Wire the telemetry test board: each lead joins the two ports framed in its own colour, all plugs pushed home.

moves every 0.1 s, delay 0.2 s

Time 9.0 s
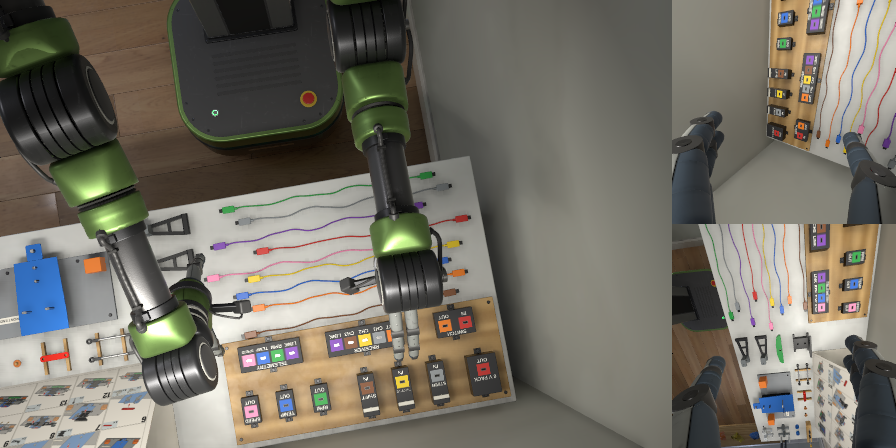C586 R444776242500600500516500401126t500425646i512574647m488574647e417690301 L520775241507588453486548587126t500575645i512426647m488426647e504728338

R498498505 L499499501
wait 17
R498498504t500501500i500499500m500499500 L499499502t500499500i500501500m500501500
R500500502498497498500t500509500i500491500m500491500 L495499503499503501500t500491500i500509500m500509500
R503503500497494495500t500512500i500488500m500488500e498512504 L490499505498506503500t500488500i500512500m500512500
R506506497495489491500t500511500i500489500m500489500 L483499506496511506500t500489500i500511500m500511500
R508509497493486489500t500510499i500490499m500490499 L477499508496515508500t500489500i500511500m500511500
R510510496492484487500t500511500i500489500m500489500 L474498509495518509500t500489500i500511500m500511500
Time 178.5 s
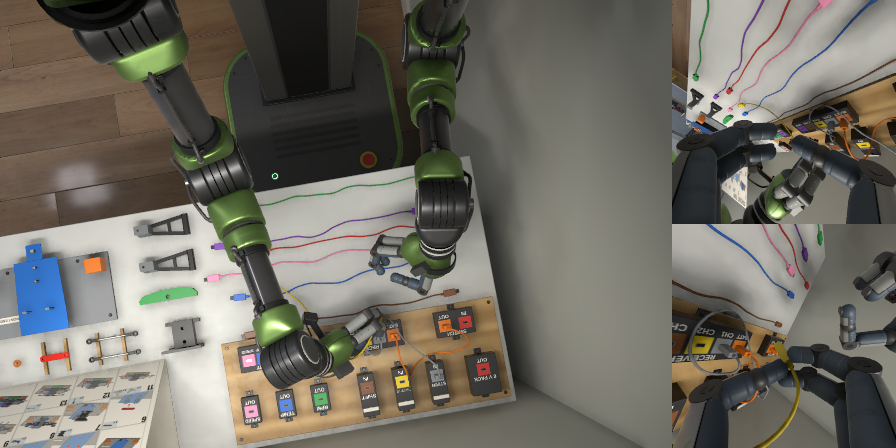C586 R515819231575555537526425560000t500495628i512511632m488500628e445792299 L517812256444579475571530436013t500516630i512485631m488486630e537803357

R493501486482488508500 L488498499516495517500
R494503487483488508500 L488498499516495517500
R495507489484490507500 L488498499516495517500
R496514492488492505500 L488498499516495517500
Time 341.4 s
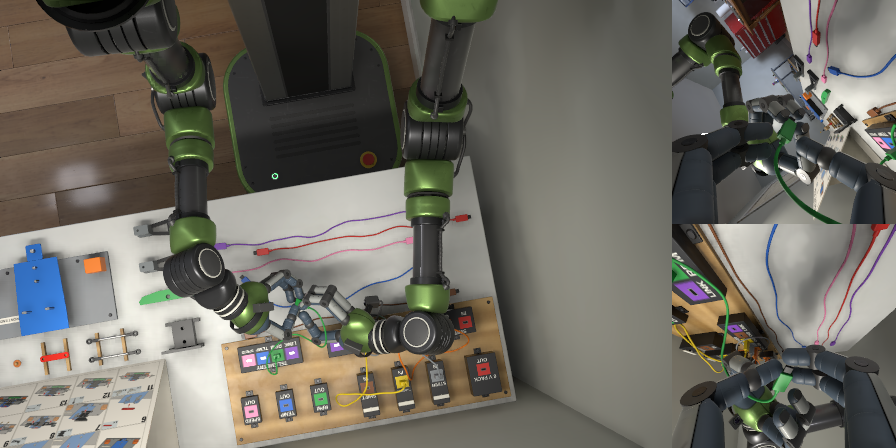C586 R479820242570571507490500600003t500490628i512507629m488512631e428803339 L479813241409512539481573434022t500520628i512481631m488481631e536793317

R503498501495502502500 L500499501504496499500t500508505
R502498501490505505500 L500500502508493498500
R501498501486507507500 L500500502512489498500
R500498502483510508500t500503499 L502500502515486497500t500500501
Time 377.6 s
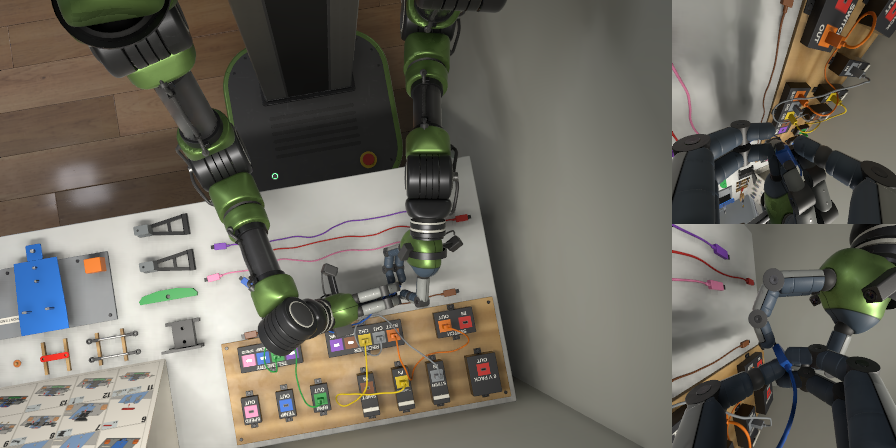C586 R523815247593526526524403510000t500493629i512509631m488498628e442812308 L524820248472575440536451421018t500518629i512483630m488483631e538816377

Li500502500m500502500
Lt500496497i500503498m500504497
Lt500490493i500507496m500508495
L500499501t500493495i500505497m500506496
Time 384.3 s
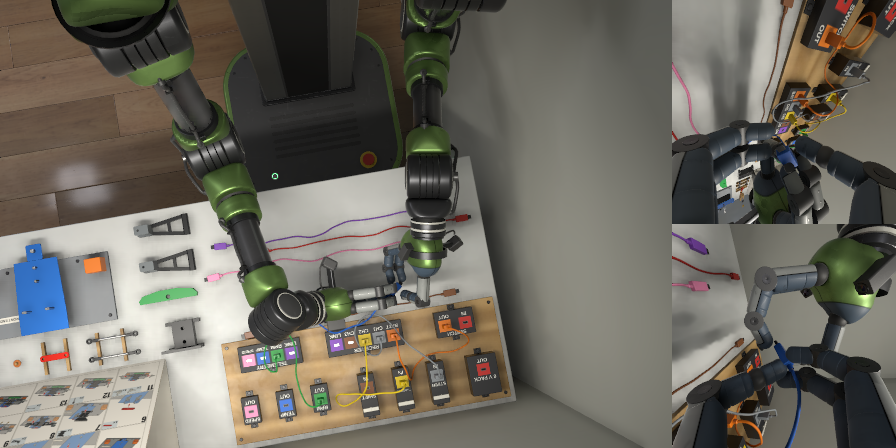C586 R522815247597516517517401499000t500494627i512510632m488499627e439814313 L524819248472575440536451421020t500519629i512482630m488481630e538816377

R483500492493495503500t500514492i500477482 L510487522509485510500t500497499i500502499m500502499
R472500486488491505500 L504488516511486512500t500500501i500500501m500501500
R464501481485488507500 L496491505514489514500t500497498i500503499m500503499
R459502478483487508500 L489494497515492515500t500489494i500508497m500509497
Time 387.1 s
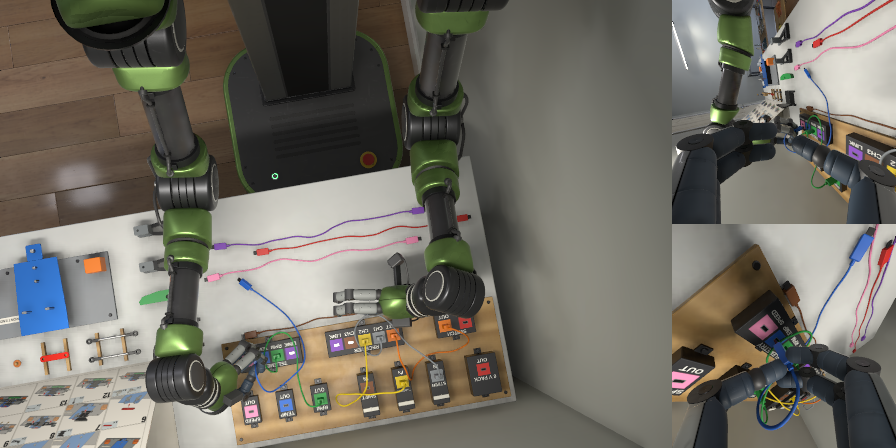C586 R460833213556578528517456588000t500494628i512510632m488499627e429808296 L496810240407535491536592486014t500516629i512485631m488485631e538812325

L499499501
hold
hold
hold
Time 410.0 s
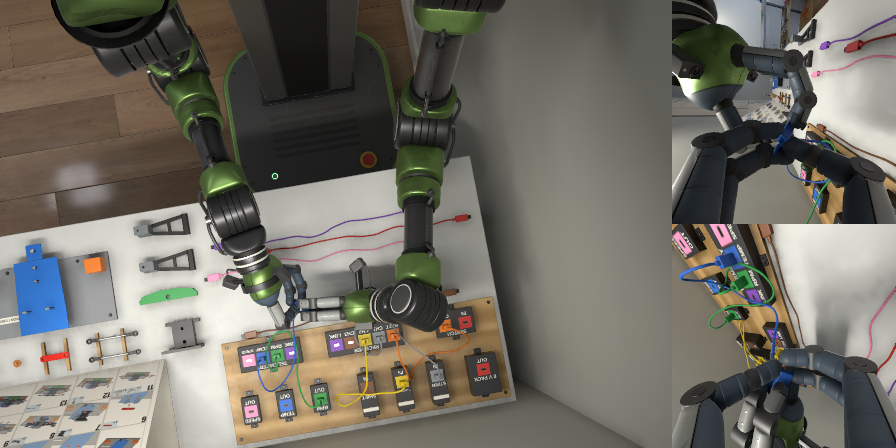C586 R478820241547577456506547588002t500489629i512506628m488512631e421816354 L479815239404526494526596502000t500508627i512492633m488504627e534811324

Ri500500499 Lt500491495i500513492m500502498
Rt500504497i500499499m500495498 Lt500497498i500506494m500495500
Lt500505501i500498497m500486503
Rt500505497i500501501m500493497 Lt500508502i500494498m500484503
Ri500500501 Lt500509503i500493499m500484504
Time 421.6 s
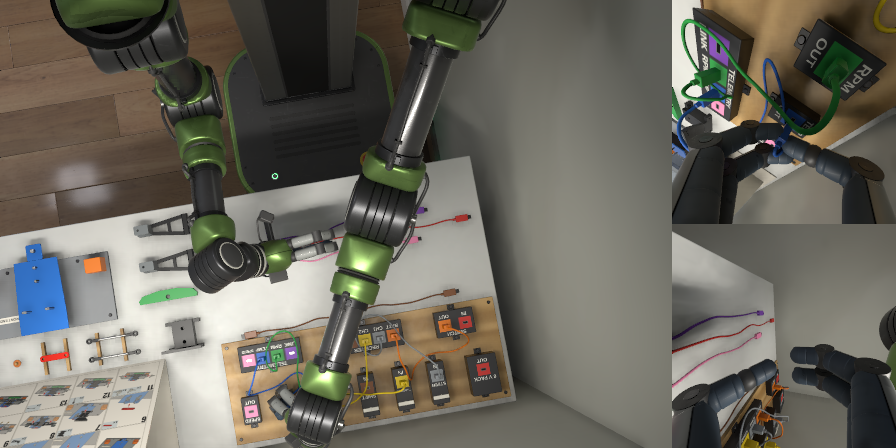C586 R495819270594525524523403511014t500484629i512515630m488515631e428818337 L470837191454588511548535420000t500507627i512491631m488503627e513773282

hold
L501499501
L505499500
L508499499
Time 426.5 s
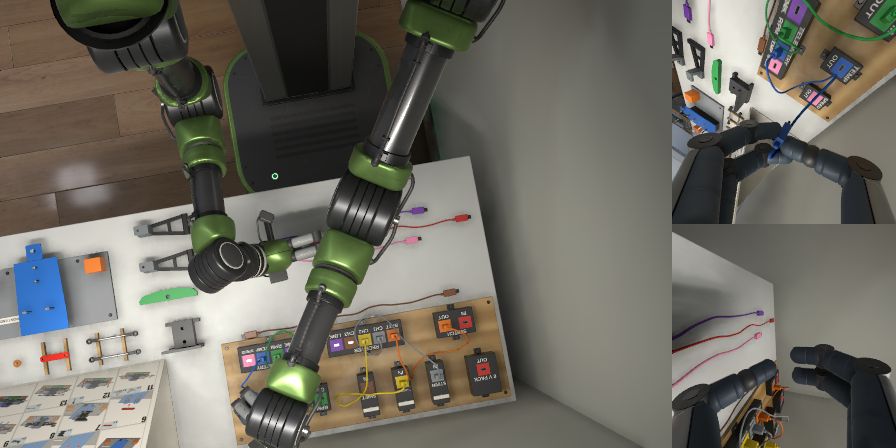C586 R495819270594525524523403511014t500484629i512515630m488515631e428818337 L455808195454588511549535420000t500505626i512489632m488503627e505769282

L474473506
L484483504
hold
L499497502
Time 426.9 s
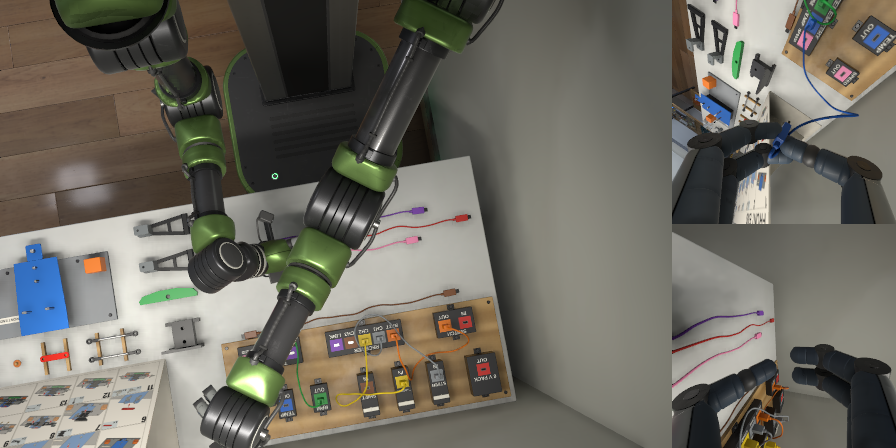C586 R495819270594525524523403511014t500484629i512515630m488515631e428818337 L444797197454588511549535420000t500505626i512489632m488503627e498760281

hold
hold
hold
L507505500
L515512498
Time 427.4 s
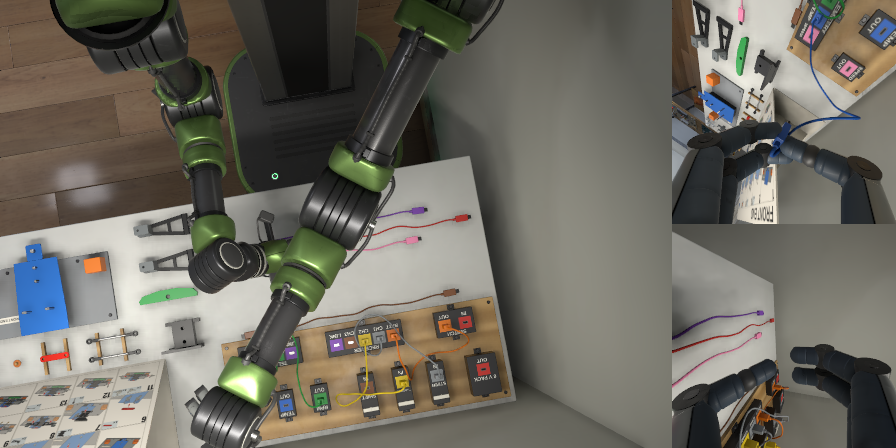C586 R495819270594525524523403511014t500484629i512515630m488515631e428818337 L441794197454588511549536420000t500505626i512489632m488503627e497759280

L526522496
L534529494
L540534493
L541535492
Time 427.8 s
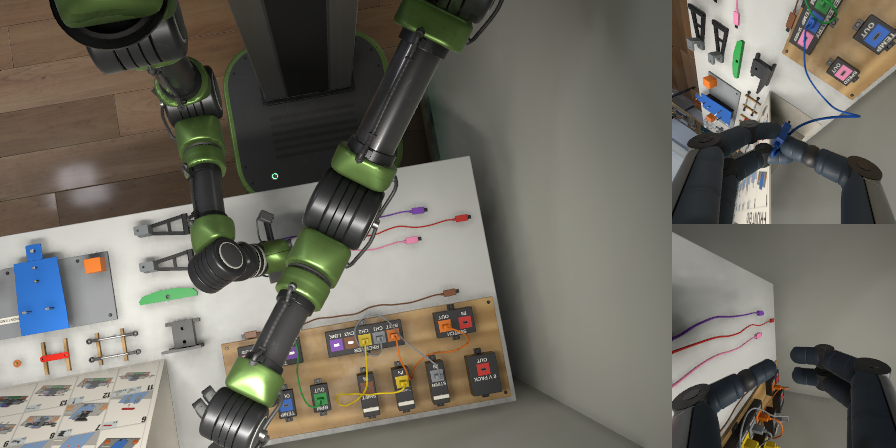C586 R495819270594525524523403511014t500484629i512515630m488515631e428818337 L445798196454588511548535420000t500505626i512489632m488503627e499761280

L541536493
L538537493
L534539495
L530540495
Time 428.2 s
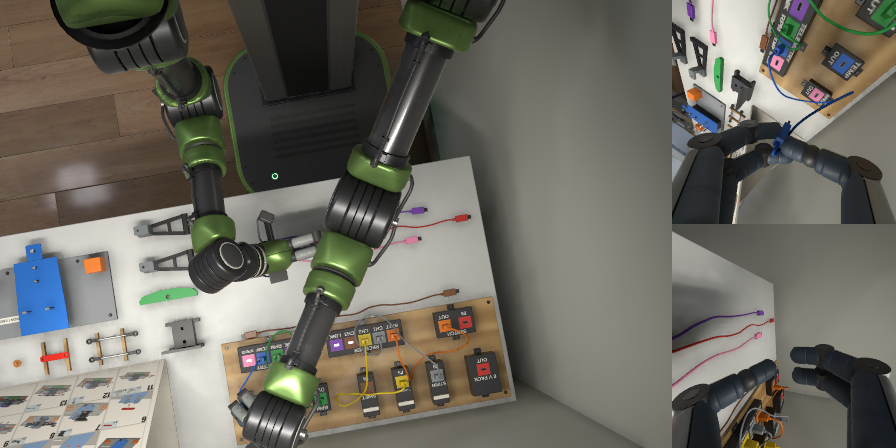C586 R495819270594525524523403511014t500484629i512515630m488515631e428818337 L458810193454588511548536420000t500505626i512489632m488503627e506768281

L523540497
L517537498
L509533500
L505529501
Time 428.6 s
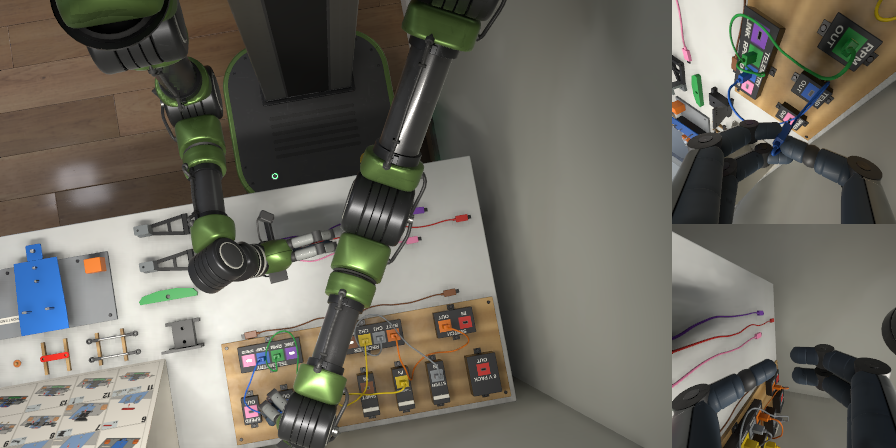C586 R495819270594525524523403511014t500484629i512515630m488515631e428818337 L468823191454588511548536420000t500505626i512489632m488503627e512773282

L502521501
L501514502
hold
hold
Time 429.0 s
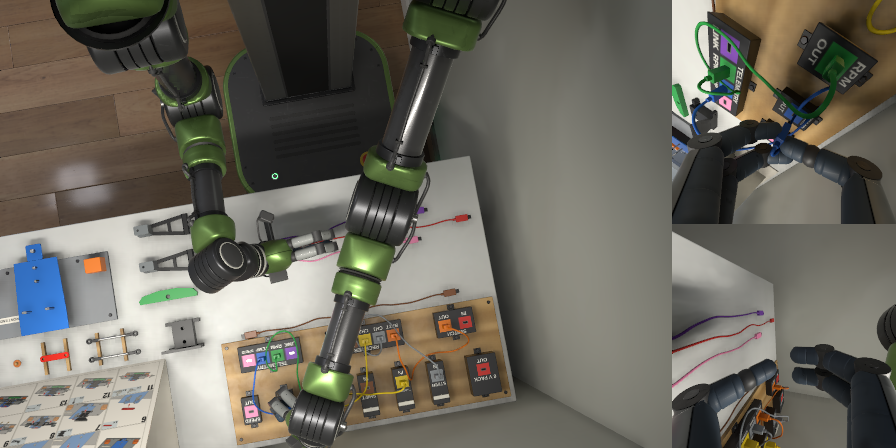C586 R495819270594525524523403511014t500484629i512515630m488515631e428818337 L471834191454588511548536420000t500505626i512489632m488503627e513773282

hold
hold
hold
L499499498
L497500496
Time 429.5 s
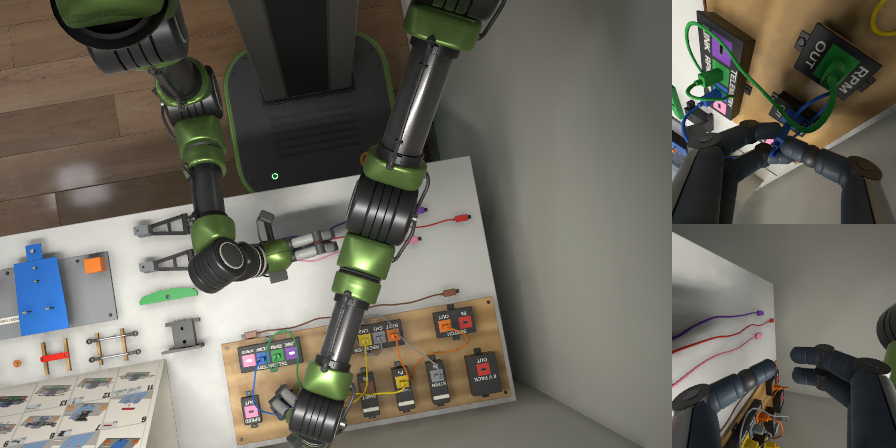C586 R495819270594525524523403511014t500484629i512515630m488515631e428818337 L471836191454588511548536420000t500505626i512489632m488503627e513774282

L494500493
L494501493
L495501495
L498502498
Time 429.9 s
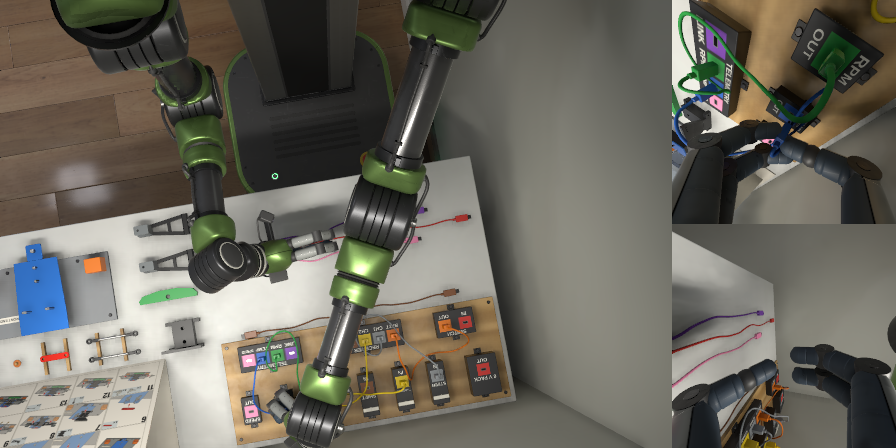C586 R495819270594525524523403511014t500484629i512515630m488515631e428818337 L469836189454588511548536420000t500505626i512489632m488503627e512770280

L501502502
L504501505
L507500507
L508499508
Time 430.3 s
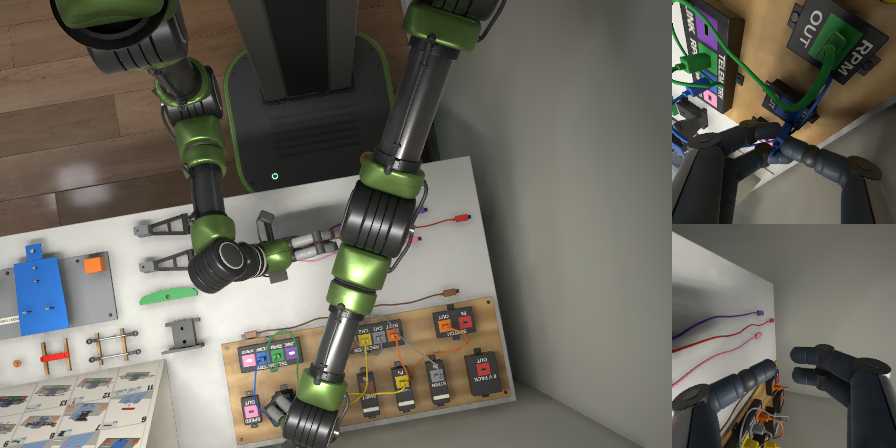C586 R495819270594525524523403511014t500484629i512515630m488515631e428818337 L468837188454588511548536420000t500505626i512489632m488503627e511764277

L507499508
L505499507
hold
L502499503
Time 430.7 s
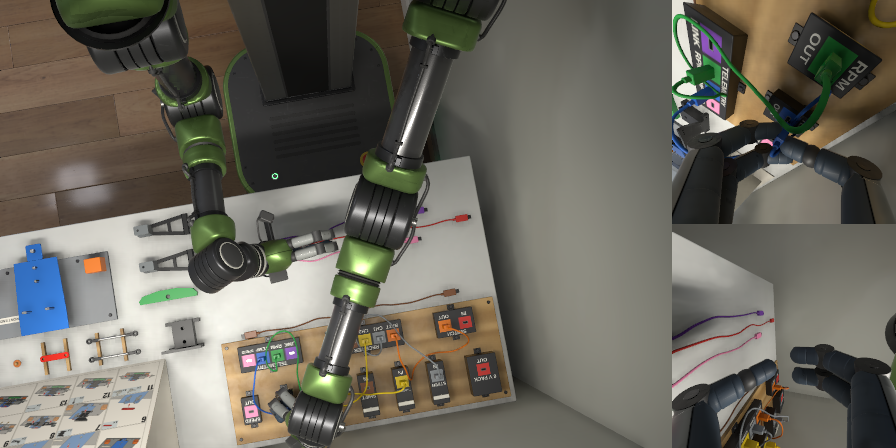C586 R495819270594525524523403511014t500484629i512515630m488515631e428818337 L470837190454588511549535420000t500505626i512489632m488503627e513771280

hold
hold
Lt500488492i500517489m500506496
Lt500491495i500515492m500504498
hold
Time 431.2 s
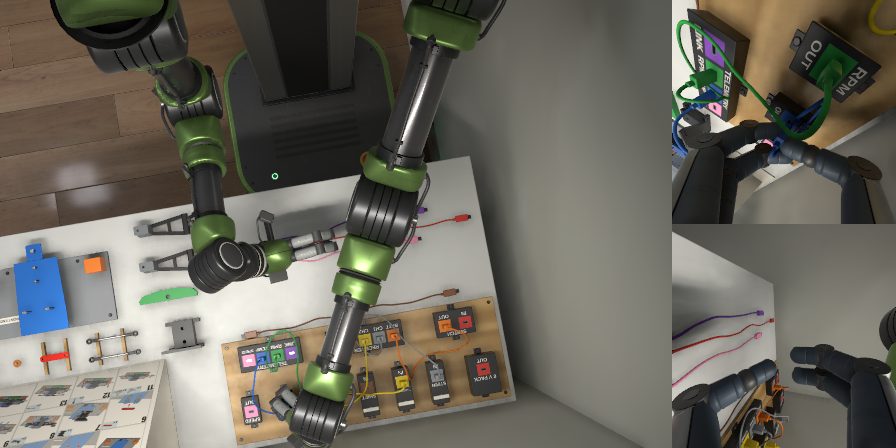C586 R495819270594525524523403511014t500484629i512515630m488515631e428818337 L471837191454588511548536420000t500505626i512489632m488503627e513773281

hold
Lt500488492i500517489m500506495
Lt500486490i500519488m500508494
L501501501t500485488i500520487m500509493
L501502502
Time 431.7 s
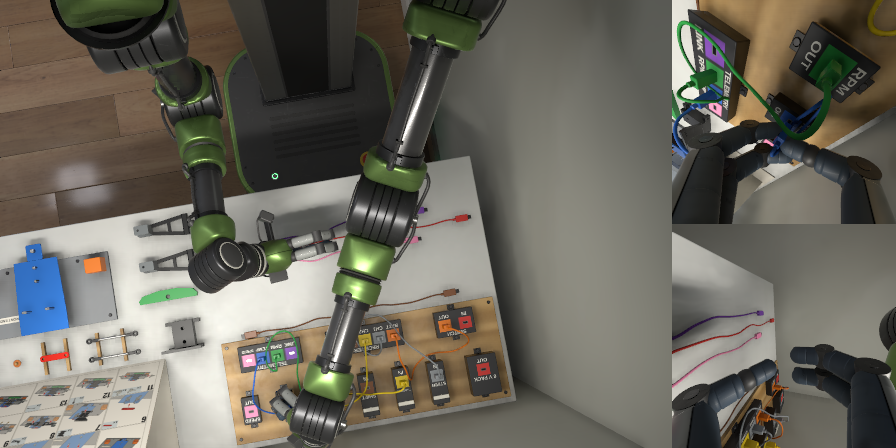C586 R495819270594525524523403511014t500484629i512515630m488515631e428818337 L471837191454588511548536420000t500505627i512490633m488503628e513773281

hold
L501502502t500483486i500522485m500511492
Lt500481484i500524483m500512490
Lt500479481i500526481m500514489
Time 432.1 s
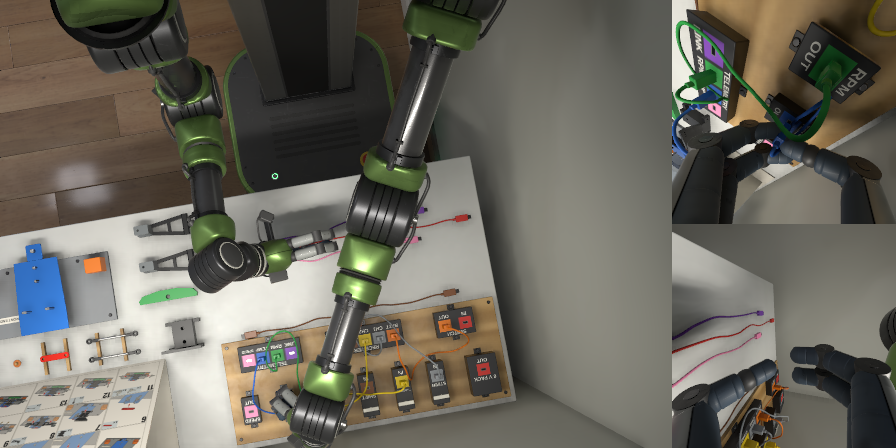C586 R495819270594525524523403511014t500484629i512515630m488515631e428818337 L471837191454588511548536420000t500505626i512489633m488503627e513773281

hold
hold
L501503501500501500500t500480482
L502505501500502500500
L501508501500504500500
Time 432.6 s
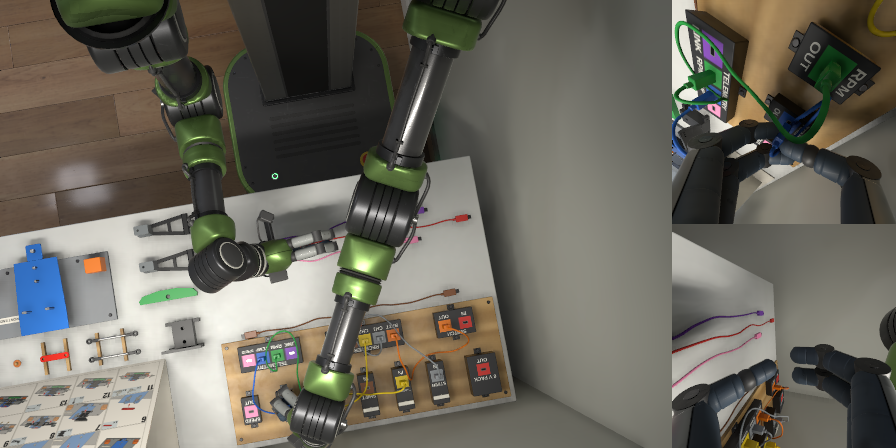C586 R495819270594525524523403511014t500484629i512515630m488515631e428818337 L471838191454588511548536420000t500505626i512489633m488505626e513773281

L501512502500506500500
L500515502
L500516502
L498513503t500482486m500511492
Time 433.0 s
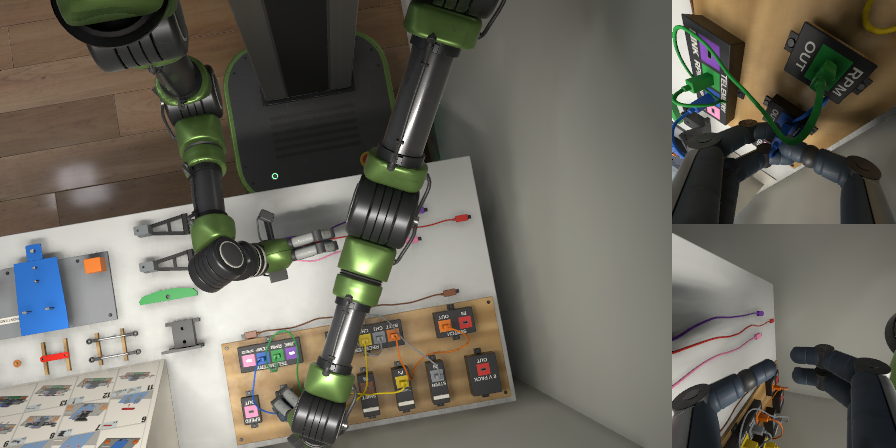C586 R495819270594525524523403512014t500484629i512515630m488515631e428818337 L471838190454588513545535418000t500504625i512488633m488505626e513770280

L498510503
hold
hold
R500500500
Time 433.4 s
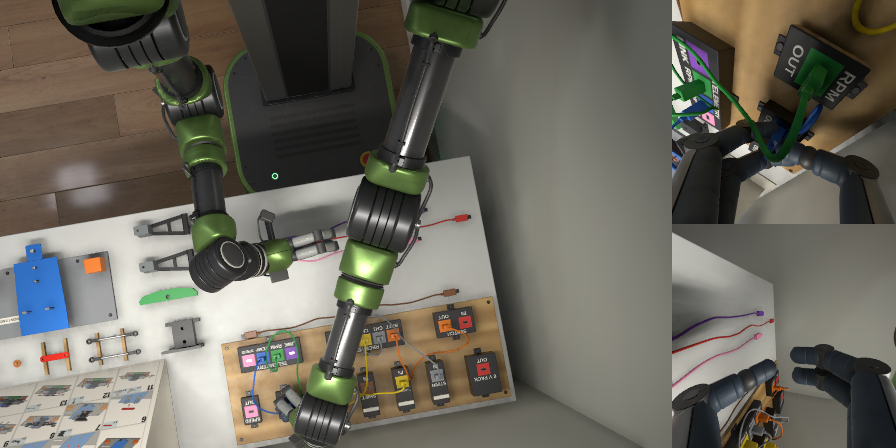C586 R495819270594525524523403512014t500484629i512515630m488515631e428818337 L472840190454588514543535417000t500501622i512486633m488507624e513767278

hold
L496508503499500498500
L494506503498500496500
L492506503497500495500
L492506502497500496500
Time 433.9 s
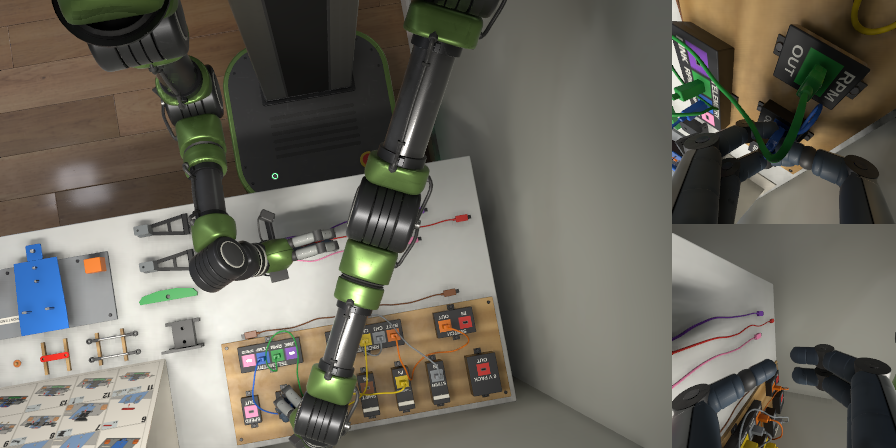C586 R495819270594525524523403512014t500484629i512515630m488515631e428818337 L472840190455588513544535417000t500501622i512486633m488507624e513767278

L492508502
L493510502
L495511502
hold
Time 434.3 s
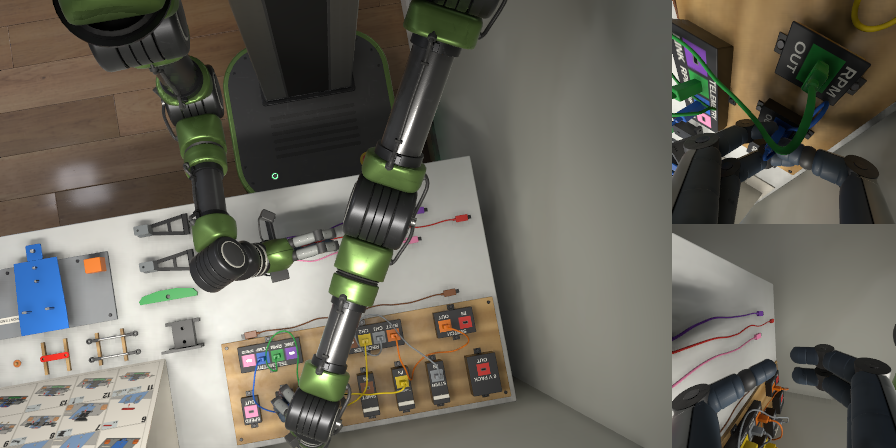C586 R495819270594525524523403512014t500484629i512515630m488515631e428818337 L471840190459590511545531416000t500501622i512486633m488507624e512769279

L497510503
hold
hold
hold
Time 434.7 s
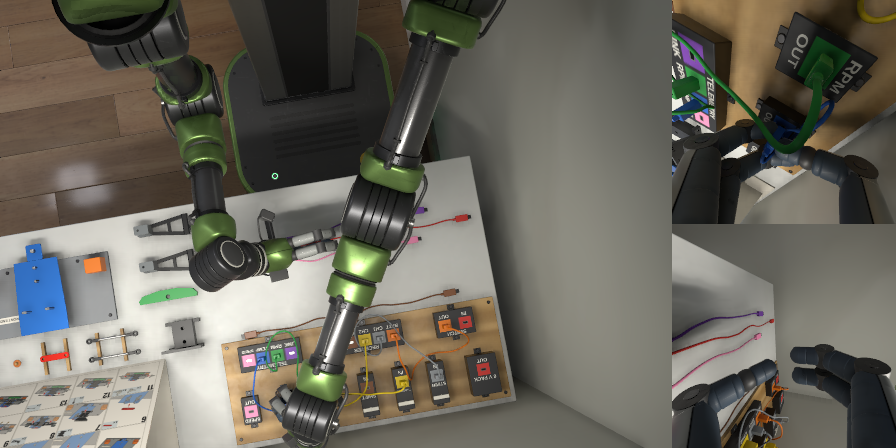C586 R495819270594525524523403512014t500484629i512515630m488515631e428818337 L470841190459591510545530416000t500501622i512486633m488507624e511768279

L498507504
L499504504
L499502504
L499500504
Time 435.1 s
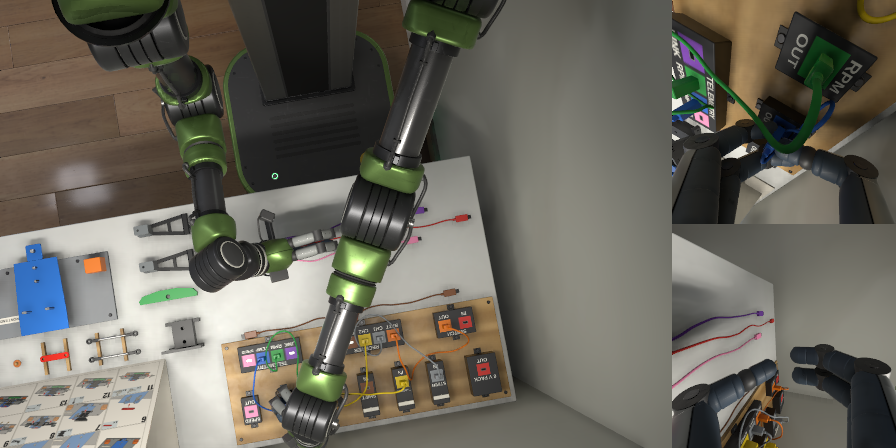C586 R495819270594525524523403512014t500484629i512515630m488515631e428818337 L470841190459591511545530416000t500501622i512486633m488507624e511768279

L499499504
hold
L499500504
hold
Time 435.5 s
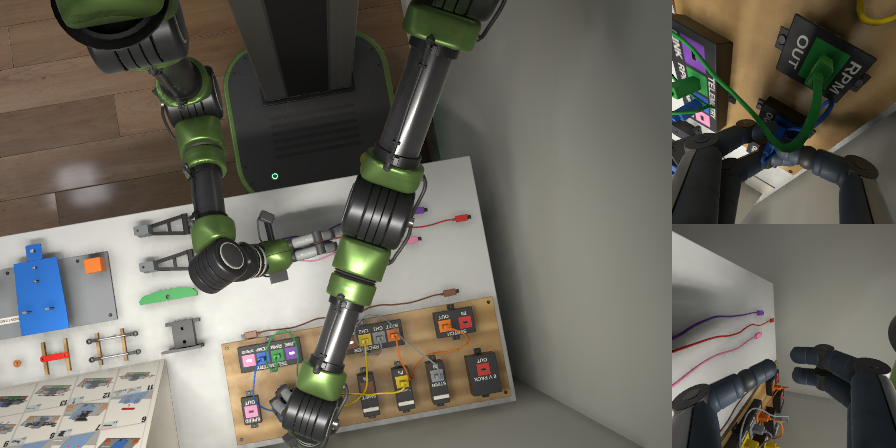C586 R495819270594525524523403511014t500484629i512515630m488515631e428818337 L470841190459591511545530416000t500501623i512486634m488507625e511770280

hold
hold
L499500503
L500499502
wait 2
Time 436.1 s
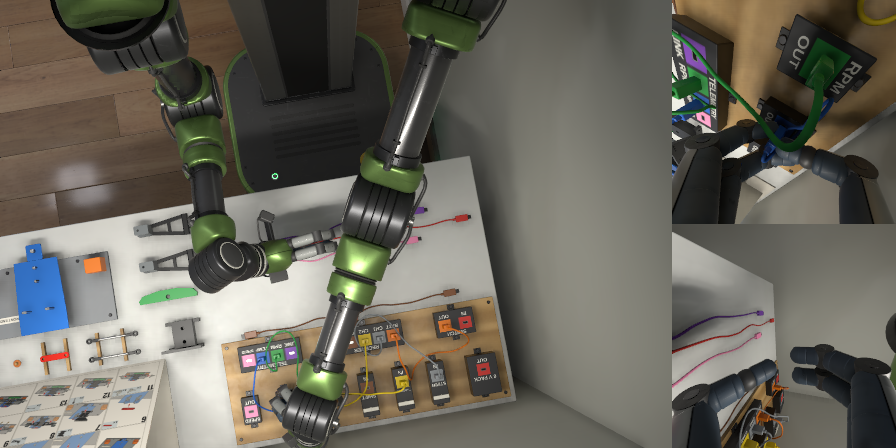C586 R495819270594525524523403511014t500484629i512515630m488515631e428818338 L470840190459591511545530416000t500501623i512487634m488507625e512771281

Lt500485488i500528481m500508493
hold
Lt500484487i500529480m500509492
hold
hold
L500498502
hold
L500497502
L500497502499500500500
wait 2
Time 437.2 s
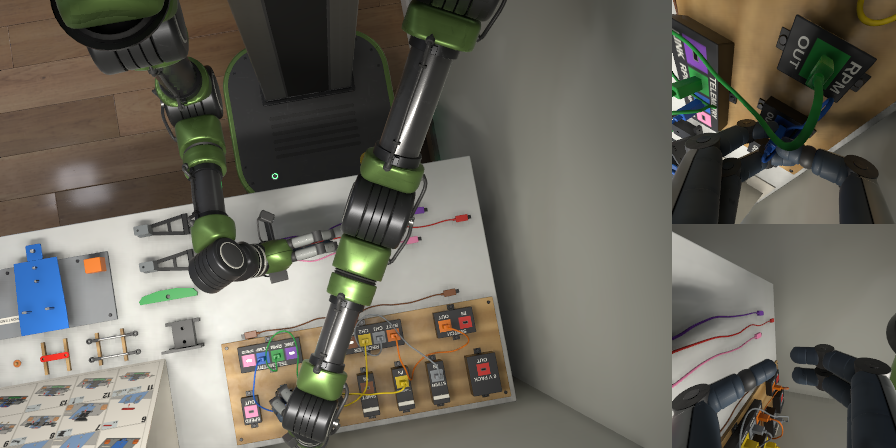C586 R495819270594525524523403511014t500484629i512515630m488515631e428818338 L470840190459591511545530416000t500502623i512487634m488507625e512771281

hold
L500498502
L500499502i500527481
Lt500490493i500522485m500502497
Lt500505502i500508493m500487503
Lt500516505i500497496m500482504
Lt500518506i500495496m500476505
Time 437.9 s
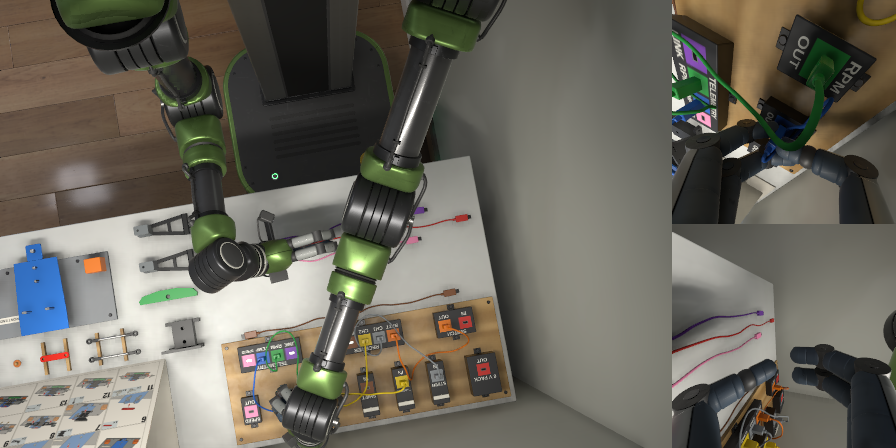C586 R495819270594525524523403511014t500484629i512515630m488515631e428818338 L470840190459591510545530416000t500502623i512487634m488507625e512772281

Li500494497m500474506
Lt500508503m500478504
Li500499500m500492502
L501500502m500501500
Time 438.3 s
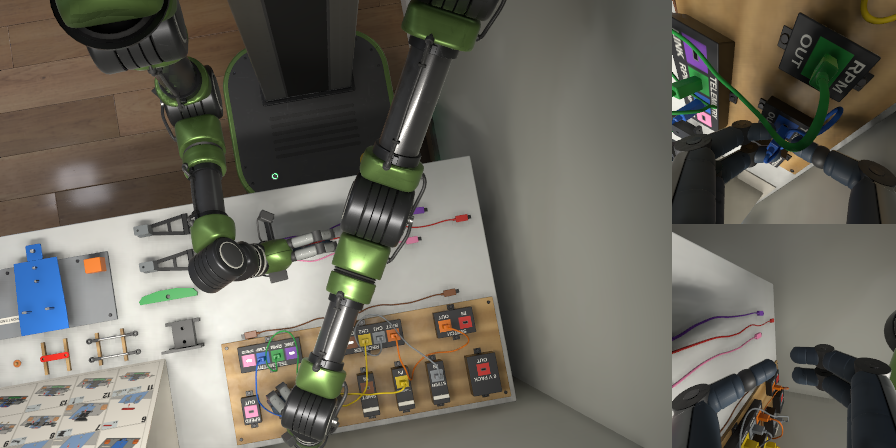C586 R495819270594525524523403511014t500484629i512515630m488515631e428818338 L470840190459591510545530416014t500516628i512483630m488486630e511772281

Li500501501m500505500
L501500503t500502502
Lm500503500
hold
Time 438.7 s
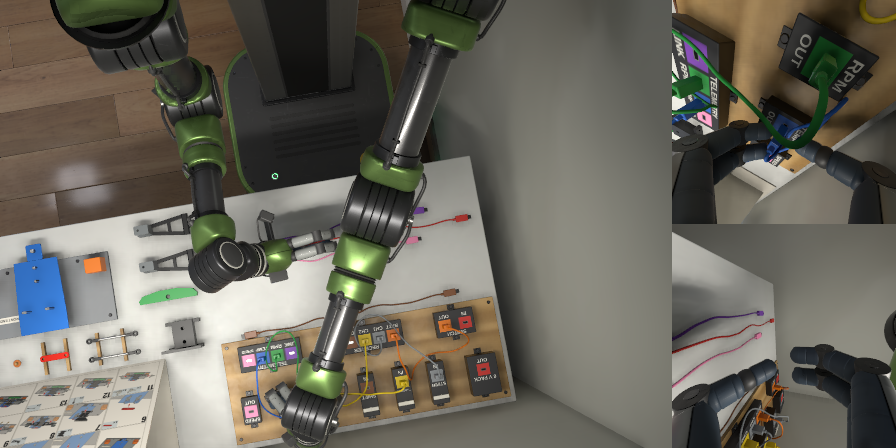C586 R495819270594525524523403511014t500484629i512515630m488515631e428818338 L470840190459591510545530416020t500518629i512482630m488480631e511772281

hold
L501501503
hold
hold
hold
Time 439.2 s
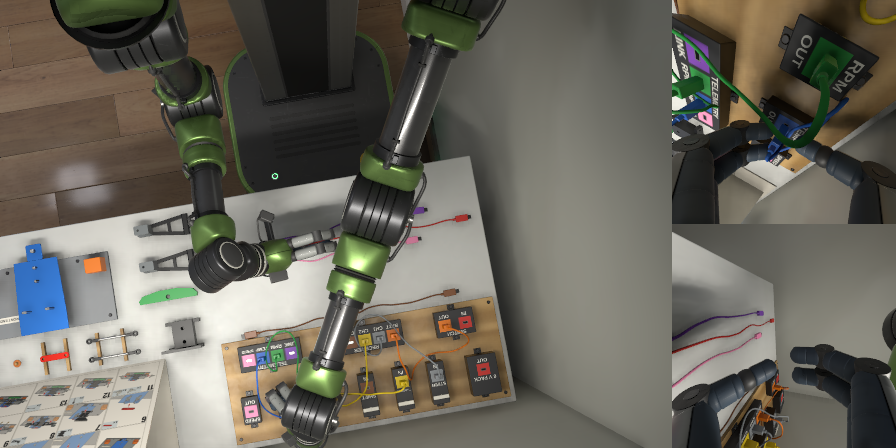C586 R495819270594525524523403511014t500484629i512515630m488515631e428818337 L470840190459591510545529416019t500519630i512482631m488483631e512772282

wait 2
L501499503
L501498503501499502500t500500501
L502496503502495506500t500496498i500503499m500503499
L503495503502491511500t500490495i500507497m500507497
L504494502503488515500t500486491i500511495m500511495
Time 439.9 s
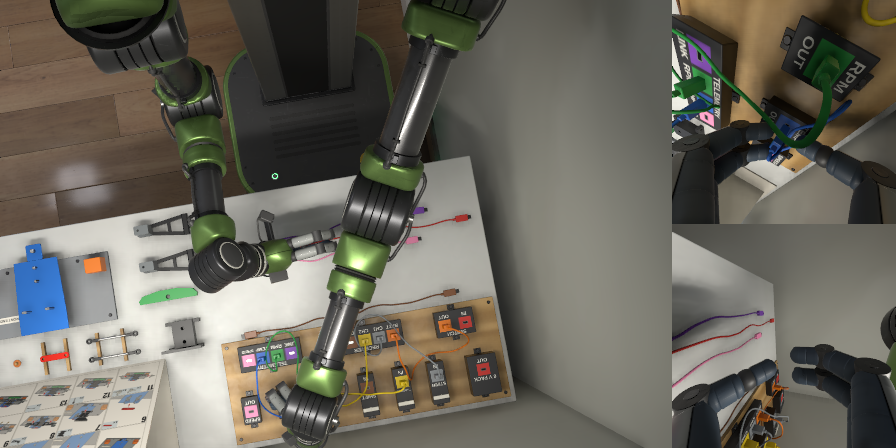C586 R495819270594525524523403511014t500484629i512515630m488515631e428818337 L470840191459591510545530416020t500519630i512482631m488483631e512773282

L504493502503487516500t500489493
L503494502502490514500t500505504i500497502m500497502
L502495502501493509500t500510507m500493504
Lt500511507i500494504m500492504
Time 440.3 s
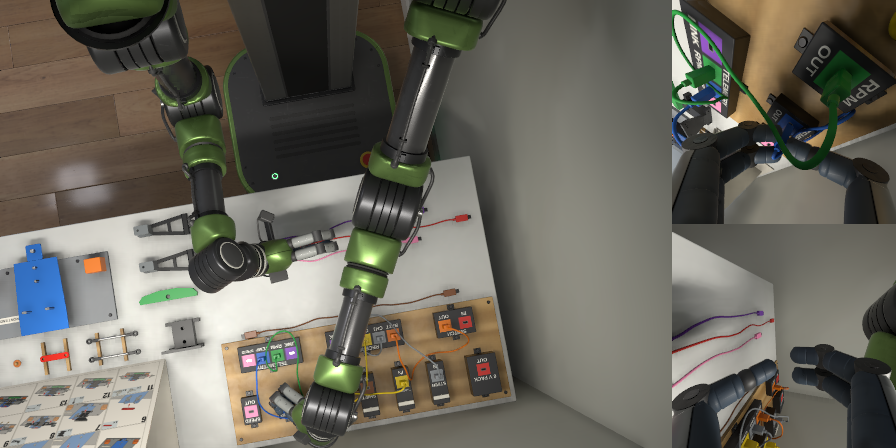C586 R495819270594525524523403511014t500484629i512515630m488515631e428818338 L471838191443582506550540424000t500508624i512490628m488492627e516778284

L501499502500498502500t500505503i500497502m500496502
Lt500501500m500499500
Lt500498499
Li500501499
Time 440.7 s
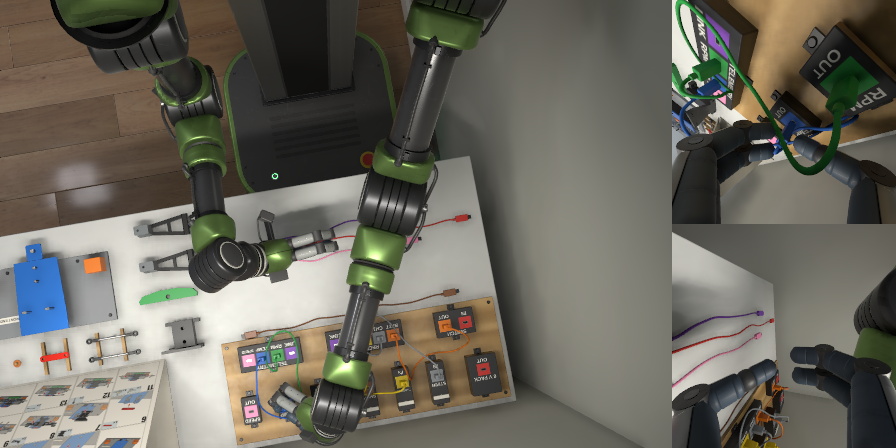C586 R495819270594525524523403511014t500484629i512515630m488515631e428818338 L471837191438579504551544426017t500518631i512484631m488484631e518781286

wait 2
L502499501500500503500
L503499501500500506500
L504499501500499508500
L504499502499499508500
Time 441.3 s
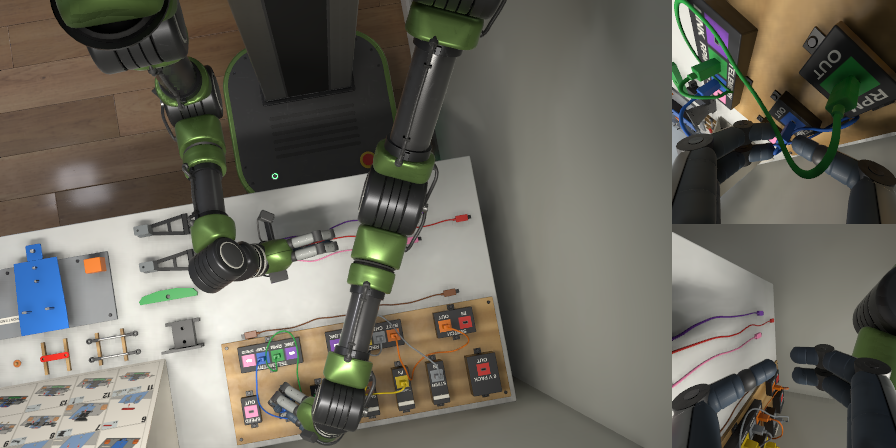C586 R495819270594525524523403511014t500484629i512515630m488515631e428818338 L471837191437577503551545426014t500516630i512485630m488485631e518781286

hold
hold
hold
L500499501500500501500t500495500i500504500m500504500
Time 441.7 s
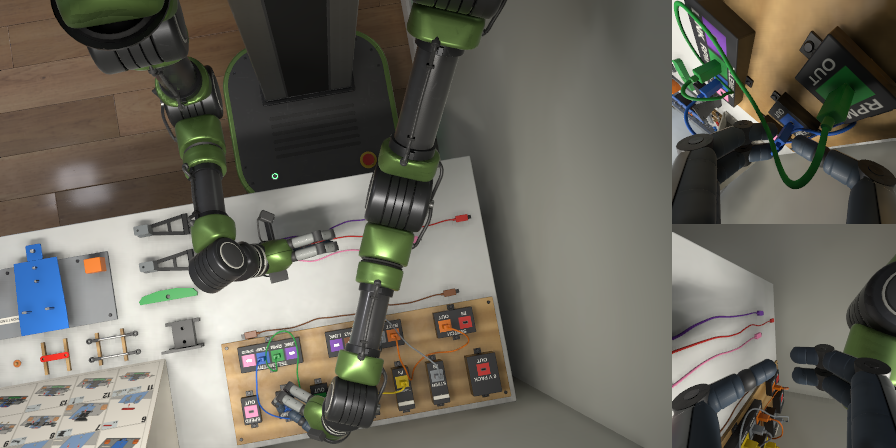C586 R495819270594525524523403511014t500484629i512515630m488515631e428818338 L472837191431572502548548426014t500516630i512485630m488485631e521784287

Li500505500m500505500
Lt500495500m500505500
Lt500495500i500505500m500505500
Lt500495500i500505500m500506500
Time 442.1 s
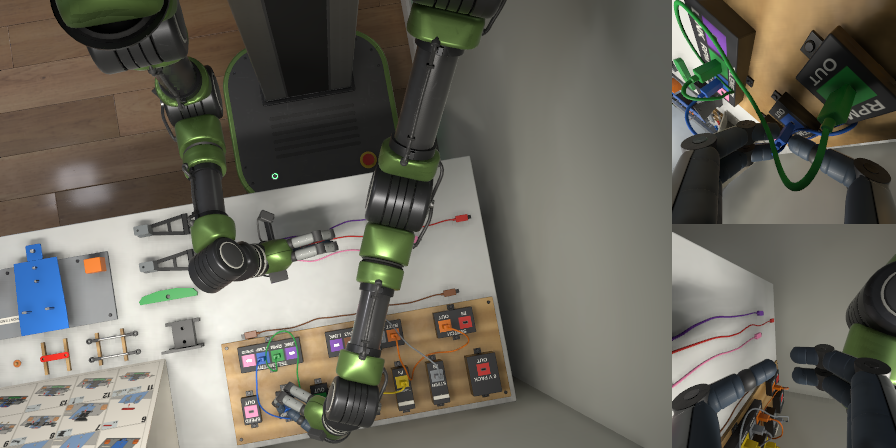C586 R495819270594525524523403511014t500484629i512515630m488515631e428818338 L472837191430572502547549426007t500512630i512488631m488487631e521784288

Lt500500499i500505500
Lt500501499i500500499m500506499
Lt500498499i500501499m500502499
Lt500486492i500508495m500508494
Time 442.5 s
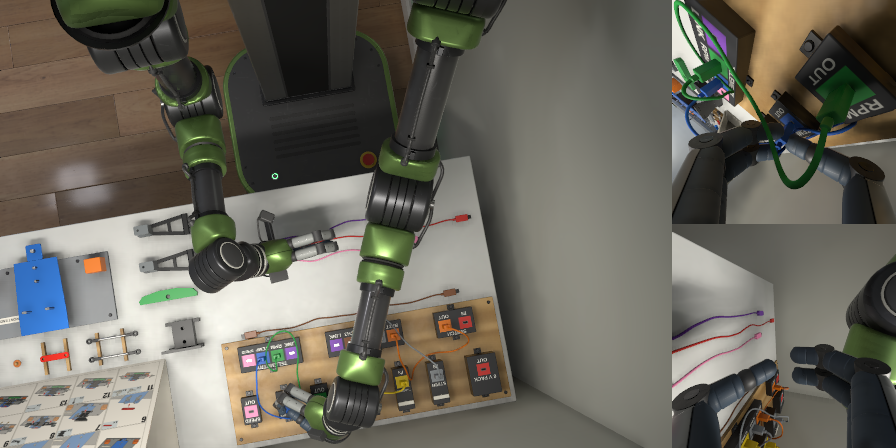C586 R495819270594525524523403511014t500484629i512515630m488515631e428818338 L472837191430572502547548426002t500511630i512492631m488492632e521784288

Lt500478483i500515490m500514489
Li500515490
Li500516490m500513491
Lt500479483i500518489m500513492
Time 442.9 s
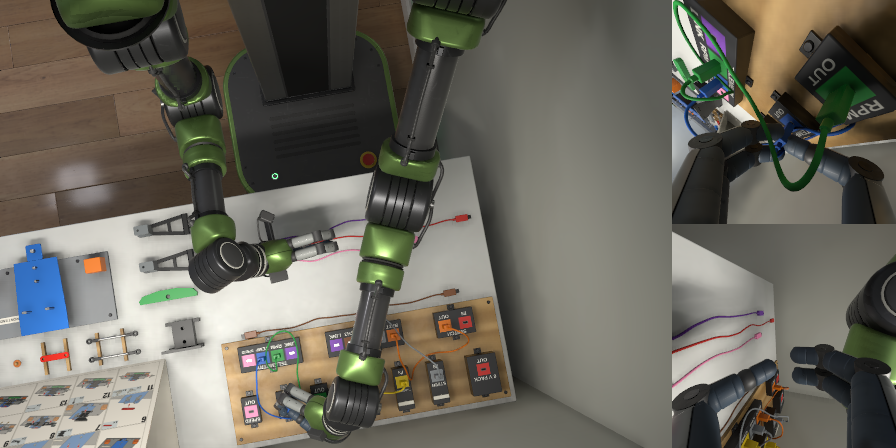C586 R495819270594525524523403511014t500484629i512515630m488515631e428818338 L472837191430572502547548426000t500508629i512491630m488495629e521784287

Lt500478480i500520487m500513491
Lt500476478i500522485m500514490
hold
hold
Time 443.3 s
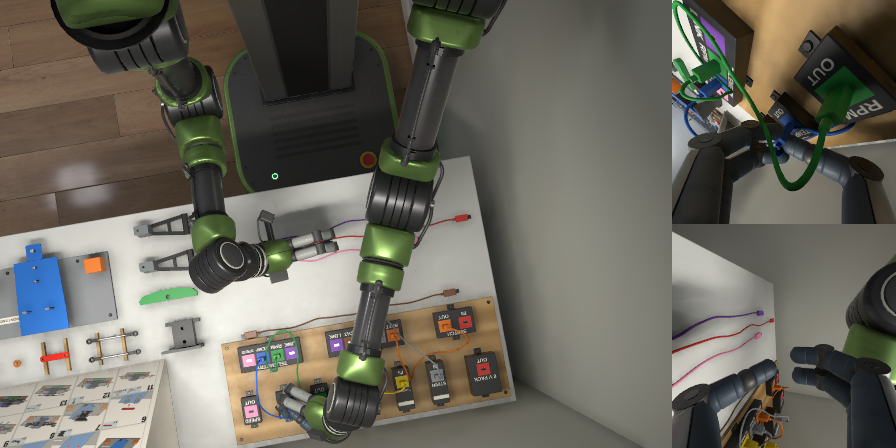C586 R495819270594525524523403511014t500484629i512515630m488515631e428818338 L472837191430572502547548426000t500508628i512491631m488499627e521784288

L499498502500501495500
L497499502500503491500
L495499502500505487500
L495501502500506487500
L495505502500506490500
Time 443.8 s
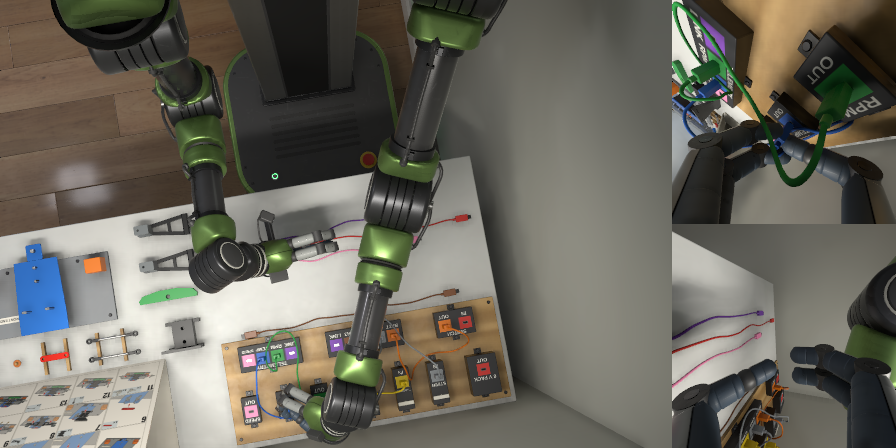C586 R495819270594525524523403511014t500484629i512515630m488515631e428818338 L472837191433575503548546426000t500507628i512490631m488501626e520783287

L496510502500506495500
L497514502500505498500
L498516503
L498516503501501500500
